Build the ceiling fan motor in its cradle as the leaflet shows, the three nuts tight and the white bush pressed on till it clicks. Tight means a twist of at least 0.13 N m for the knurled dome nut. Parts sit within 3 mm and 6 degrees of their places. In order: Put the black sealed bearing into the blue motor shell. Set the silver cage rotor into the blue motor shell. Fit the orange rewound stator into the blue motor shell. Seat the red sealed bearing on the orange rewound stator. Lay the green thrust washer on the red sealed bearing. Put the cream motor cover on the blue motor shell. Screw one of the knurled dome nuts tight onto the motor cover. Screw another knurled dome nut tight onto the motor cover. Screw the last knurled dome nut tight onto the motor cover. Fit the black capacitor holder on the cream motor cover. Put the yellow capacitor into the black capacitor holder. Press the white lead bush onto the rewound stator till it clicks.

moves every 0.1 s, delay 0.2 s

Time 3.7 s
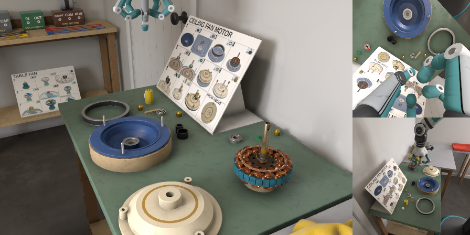C527 R479548485499600500483500599020t500500646i526492608m516522608r484522608l475492608e402424460

R504509514501502499500
R501502504
hold
hold
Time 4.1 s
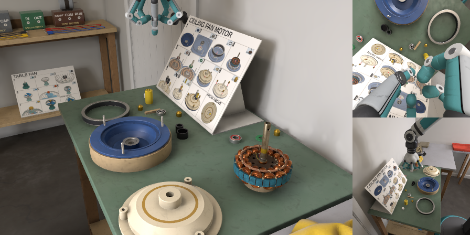C527 R484554498499600500488500599020t500500646i526492608m516522608r484522608l475492608e408431467

hold
hold
hold
R499499498
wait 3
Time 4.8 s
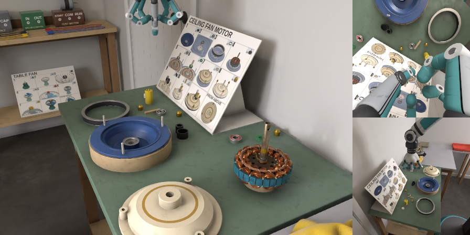C527 R484554498500600500489500599020t500500646i526492608m516522608r484522608l475492608e408431467

R499500499
R499504499e501507500
R499510499e501513500
R500516499e501518500
R500520499e502521501
R499524499e503523501
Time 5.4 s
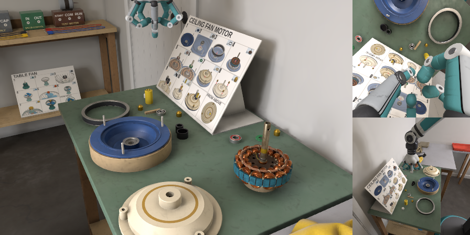C527 R484556498500600500489500599020t500500646i526492608m516522608r484522608l475492608e408433467

R499523499e502523501
R499522499e502523501
R499519499e501521500
R499519499e501521500
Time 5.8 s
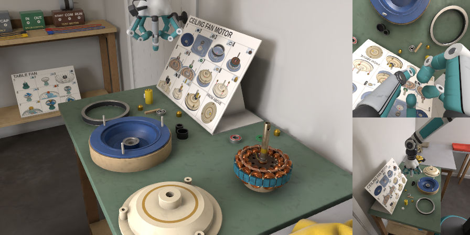C527 R484566498500600500489500599020t500500646i526492608m516522608r484522608l475492608e409443467

R499519499e501521500
R499519499e501521500
R500519499e501521500
R500520499e501522501
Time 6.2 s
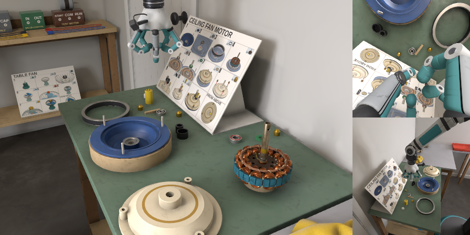C527 R484576498500600500489500599020t500500646i526492608m516522608r484522608l475492608e409452467

R499520499e501522500
R499519499e500521500
R499519499e500521500
R499519499e501522500
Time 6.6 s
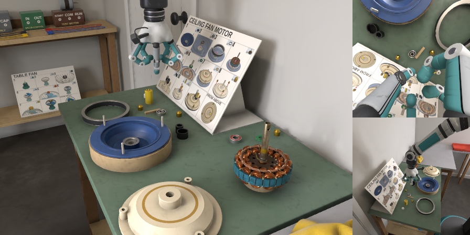C527 R484585498500600500489500599020t500500646i526492608m516522608r484522608l475492608e409461467

R500521499e501522501
R500519499e501521501
R499518499e501520500
R499517499e500520500
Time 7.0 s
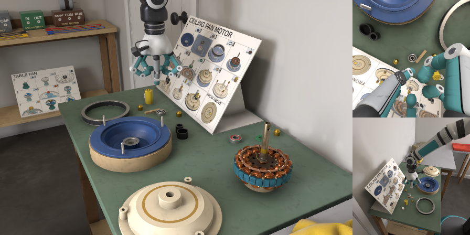C527 R484594498500600500489500599020t500500646i526492608m516522608r484522608l475492608e409470467

R499515499e499520500
R500509499e499515500
R500503499
hold
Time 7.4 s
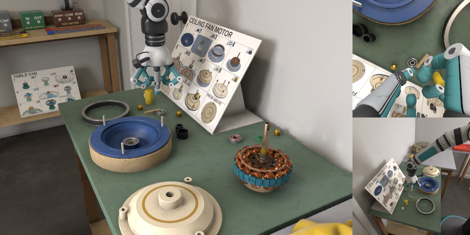C527 R484602498500600500489500599020t500500646i526492608m516522608r484522608l475492608e408478467

hold
hold
hold
R502513507
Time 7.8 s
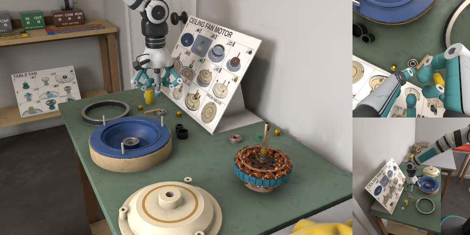C527 R484603498500600500489500599020t500500646i526492608m516522608r484522608l475492608e408480467

R504526515
R504531514
R502526508
R501520503
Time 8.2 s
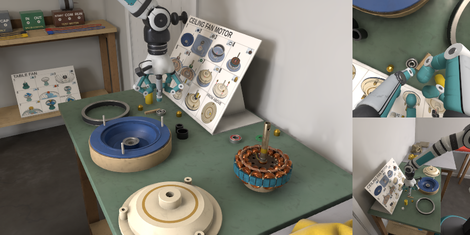C527 R485611502500600500489500599020t500500646i526492608m516522608r484522608l475492608e411484469

R500515499
R500509496
R501505493
R502501491
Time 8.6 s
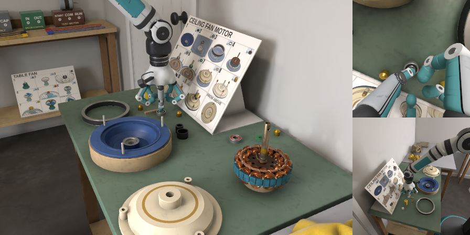C527 R486619504500600500489500599020t500500646i526492608m516522608r484522608l475492608e415489472

R502500489
R502499489
R502499489t500499501
R503499489499500500500
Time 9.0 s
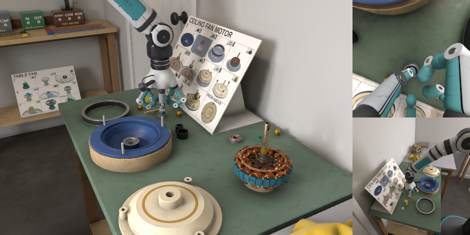C527 R487620500500600500489500599020t500501646i526492608m516522608r484522608l475492608e416490471

R503500489
R502500489
R501499490
R501496492
